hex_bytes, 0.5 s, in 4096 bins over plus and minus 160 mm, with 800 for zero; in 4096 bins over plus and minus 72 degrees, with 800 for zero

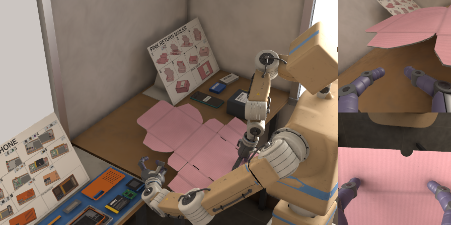R 280 1338 1544, -17 98 12, -56 0 -83, 108, tips 0 -63 146, 0 61 147. L -69 1290 1528, -5 12 99, 92 40 0, 29, tips 0 23 146, 0 -23 146. Base. Camera 2135, 0 57 82, 100 0 0

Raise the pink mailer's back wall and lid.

7FB7FD7F48008008001F58008008008007DF80583988DA9A800800800F218008328278007BA82C800800800
